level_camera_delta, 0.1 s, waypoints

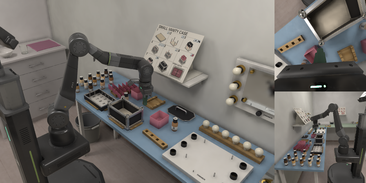R 47 772 1199, 1 100 1, -27 0 96, 0. Base. Camera 908, 0 50 87, 100 0 0

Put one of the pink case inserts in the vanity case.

R560500490503466493529 B500500500
